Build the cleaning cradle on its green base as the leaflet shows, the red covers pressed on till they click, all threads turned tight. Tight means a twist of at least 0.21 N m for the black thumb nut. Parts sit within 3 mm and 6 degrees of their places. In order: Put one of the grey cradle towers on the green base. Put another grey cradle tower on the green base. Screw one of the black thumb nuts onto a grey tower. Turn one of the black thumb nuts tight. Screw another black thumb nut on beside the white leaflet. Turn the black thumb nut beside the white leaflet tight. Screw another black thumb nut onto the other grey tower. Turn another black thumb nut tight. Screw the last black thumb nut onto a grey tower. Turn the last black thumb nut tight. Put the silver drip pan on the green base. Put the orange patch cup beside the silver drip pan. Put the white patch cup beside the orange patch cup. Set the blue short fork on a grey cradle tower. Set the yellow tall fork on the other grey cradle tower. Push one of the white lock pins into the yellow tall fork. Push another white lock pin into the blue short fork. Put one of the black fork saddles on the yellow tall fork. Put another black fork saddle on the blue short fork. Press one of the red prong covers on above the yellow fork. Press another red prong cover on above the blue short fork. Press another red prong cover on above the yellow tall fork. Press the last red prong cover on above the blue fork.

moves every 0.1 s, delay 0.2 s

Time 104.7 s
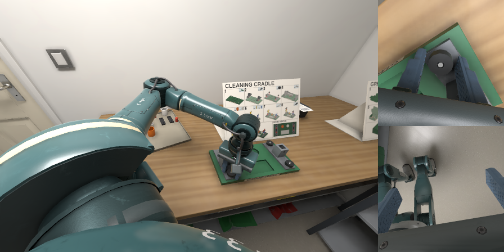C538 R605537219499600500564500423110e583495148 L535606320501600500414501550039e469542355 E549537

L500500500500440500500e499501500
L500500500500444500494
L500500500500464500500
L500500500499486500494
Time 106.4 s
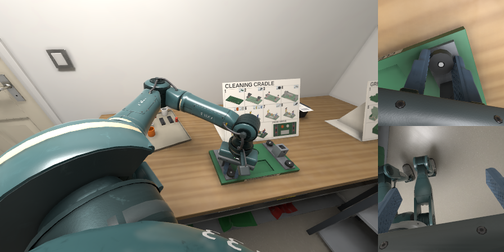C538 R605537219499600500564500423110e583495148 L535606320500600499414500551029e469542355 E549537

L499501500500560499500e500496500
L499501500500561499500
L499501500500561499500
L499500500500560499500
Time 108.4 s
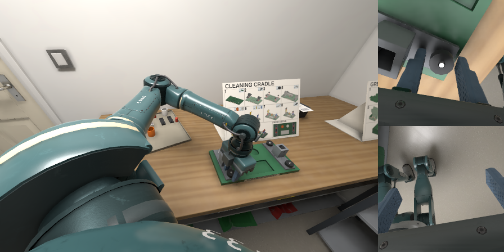C538 R605538219500600500564500423110e583495148 L535607320501600500546500411039e469540355 E549537

L500500500500439500500
L500500500500439500500e499499500
L500500500500439500500
L501500500500440500500
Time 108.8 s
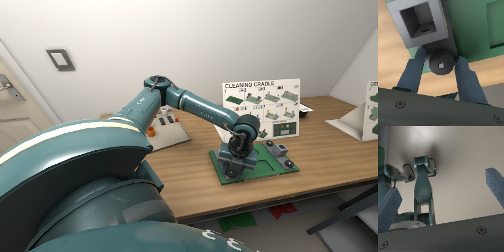C538 R605538219499600500564500423110e583495148 L535607320500600500597500477039e469540355 E549537

L500500500500440501500
L500500500499440501500e500500501
L500500499500439500500
L500500500500440500500
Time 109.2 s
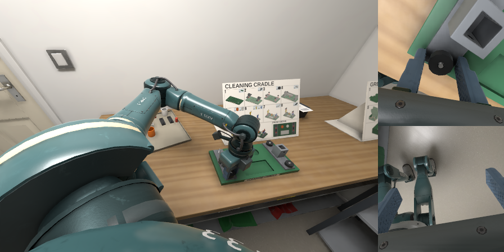C538 R605538219500600500564500423110e583495148 L535607320500600500580500560039e469541355 E549537

L500500500500439500500
L500500500500439501500e501500500
L500500500500440501500
L501500500500441500500
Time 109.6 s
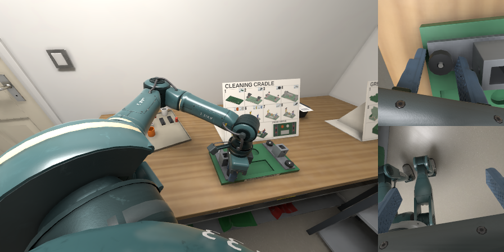C538 R605537219499600500564500423110e583495148 L535607320501600499505501600039e469542355 E549537

L500500500500440500500
L500500500500440501500e501500500
L499500500500440501500
L500500500500440501500
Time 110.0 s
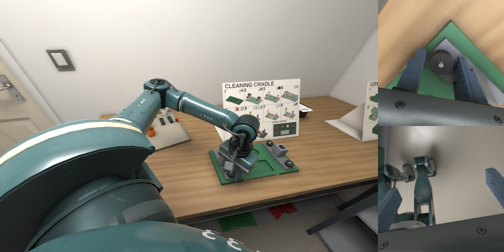C538 R605538219500600500564500423110e583495148 L535607320501600499427501568039e469543355 E549537

L500500500500439500494
L500500500500440500500e500500500
L500500500500444500494
L500500500499464500500
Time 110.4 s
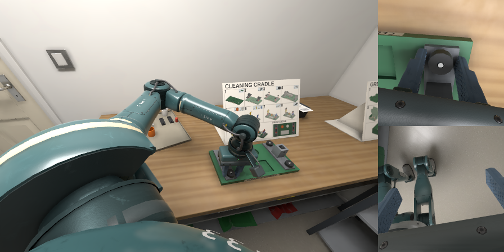C538 R605538219500600500564500423110e583495148 L535607320500600500401500487033e469544355 E549537

L500500500499486500494
hold
L500500500500500501500
hold
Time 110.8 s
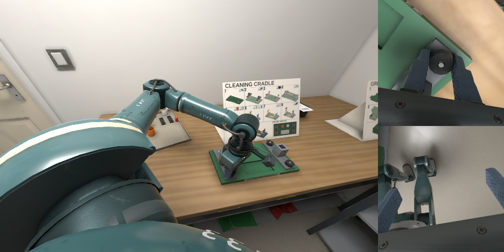C538 R605537219499600500564500423110e583495148 L535606320501600499421500438029e468543355 E549537

hold
L500500500500525500500
L500500500500549500500
L500500500500560500500e502495500
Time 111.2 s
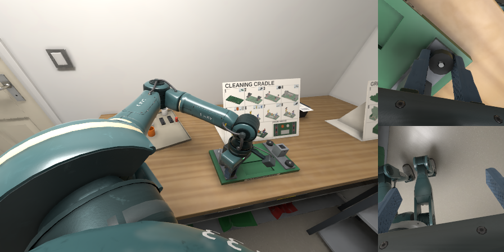C538 R605537219500600500564500423110e583495148 L535606320501600499421500438029e469543355 E549537

L500500500500561499500
L500500500500561499500
L500500500500561499500
L500500500500561499500
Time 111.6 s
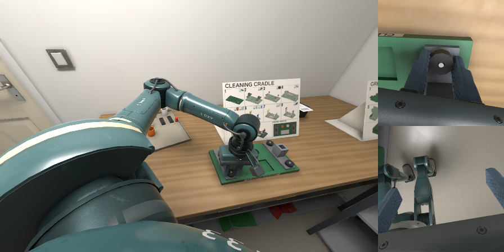C538 R605537219500600500564500423110e583495148 L535606320500600499401500512029e469542355 E549537

L500500500500562499500e500498500
L499500500500562499500
L499500500500561499500
L499500500499561499500e499497500
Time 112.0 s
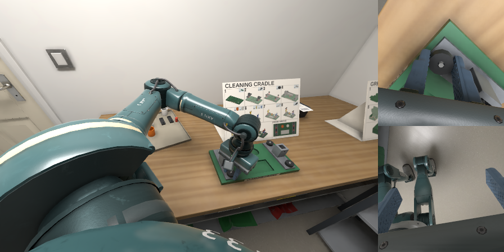C538 R605537219500600500564500423110e583495148 L535606320500600500447500585029e469542355 E549537

L499500500500561499500
L499500500500561500500
L499500500500561500500
L499500501500562500500e500497501
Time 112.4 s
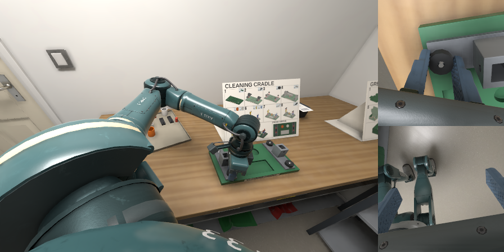C538 R605538219499600500564500423110e583495148 L535607320501600500532500595029e469541355 E549537

L499500501500562500500
L499500501500561499500
L500500501500561499500
L500500501500561499500e500497501
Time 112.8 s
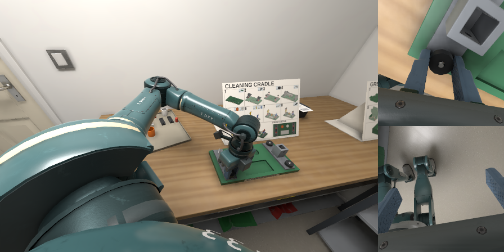C538 R605538219500600500564500423110e583495148 L535607320500600499594500535029e470541355 E549537

L500500501500561499500
L500500501500562499500
L500500501500553499510
Re499500500 L500500501500512499500e499497500
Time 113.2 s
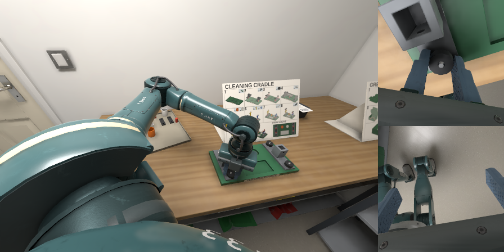C538 R605538219500600500564500423110e583496148 L535608320500600499586500449029e470541355 E549537

L500500500500467500500
L500500500500444500500
L500500499500439500500
L500500500500438501500e500501501
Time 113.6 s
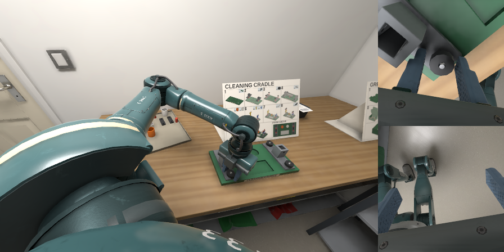C538 R605538219499600500564500423110e583495148 L535607320500600500574500433039e470540355 E549537

L500500500500439501500
L500500500500439500500
L500500500500439500500e499501501
L500500500500439500500
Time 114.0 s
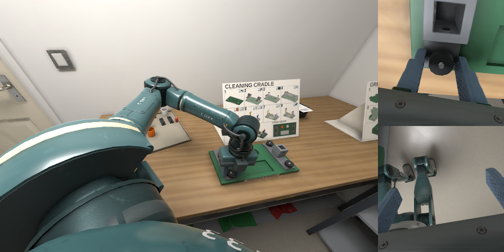C538 R605538219500600500564500423110e583495148 L535607320500600500599500515039e470541355 E549537

L501500500500439501500
L500500500500438501500
L500500500500439500500e500499500
L500500500500439500500
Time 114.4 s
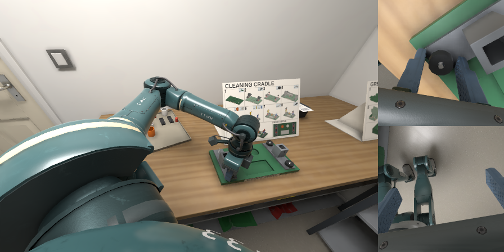C538 R605538219499600500564500423110e583495148 L535607320500600500551500586039e469541355 E549537

L500499500500439500500
L500500500500439501500
L500500500500438501500e501500500
L500500500500438500500
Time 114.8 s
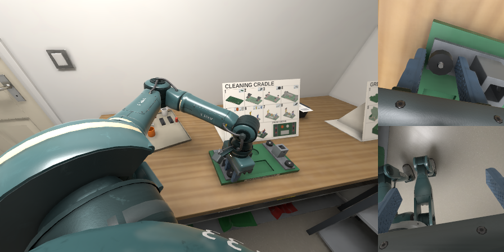C538 R605538219500600500564500423110e583495148 L535607320500600500466501594039e469542355 E549537

L500500500500439500500
L500500500500438500500
L500500500499439501494e500501500
L500500500499440501500
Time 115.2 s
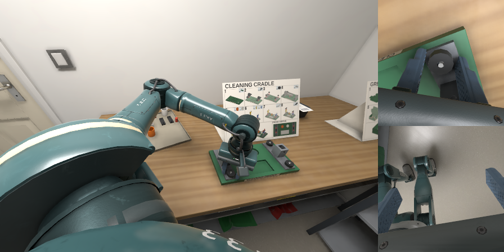C538 R605538219499600500564500423110e583495148 L535607320501600500405501532039e469543355 E549537

L500500500500443501500
L500500500500463500494
L500500499500485500500
L500500500500498500494
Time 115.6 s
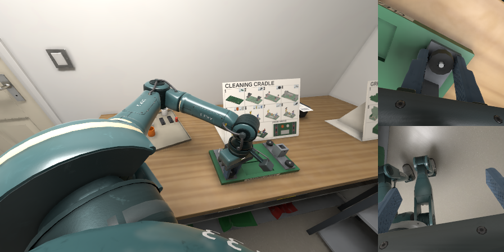C538 R605537219499600500564500423110e583495148 L535607320500600499414500449033e469543355 E549537

hold
hold
L500500500500500500500
hold
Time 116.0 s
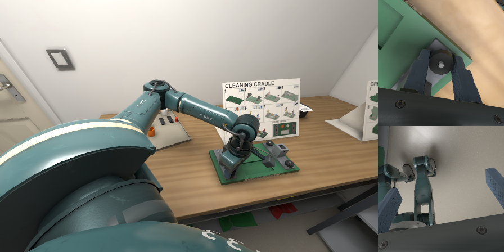C538 R605537219500600500564500423110e583495148 L535607320501600499421500438029e469544355 E549537

hold
L500500500500524500490
L500500500500548500500e501497500
L500500500500558499500
L500500499500559499500
L500500499500560499500e501497500
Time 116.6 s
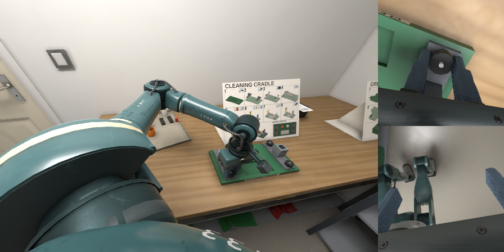C538 R605538219500600500564500423110e583495148 L535607320500600499403500478029e469544355 E549537

L500500499500560499500
L500500499500559499500
L499500500500559499500
L499500500499560499500e499497500
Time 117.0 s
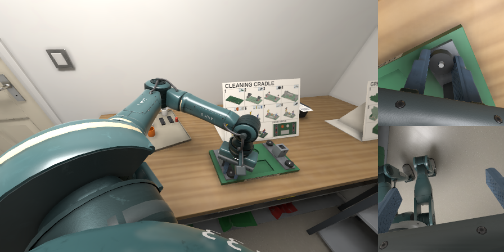C538 R605538219499600500564500423110e583495148 L535607320500600500419500559029e469542355 E549537

L499500500499560499500
L499500500499560499500
L499500500499561499500
L499500500499560499500e499497500
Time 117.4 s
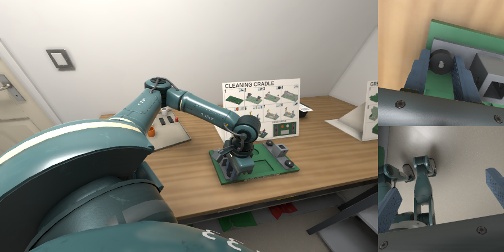C538 R605537219499600500564500423110e583495148 L535607320500600500493500600029e470542355 E549537

L499500500499560499500
L499500501500559500500
L499500501500559500500
L499500501500559499500e500498500
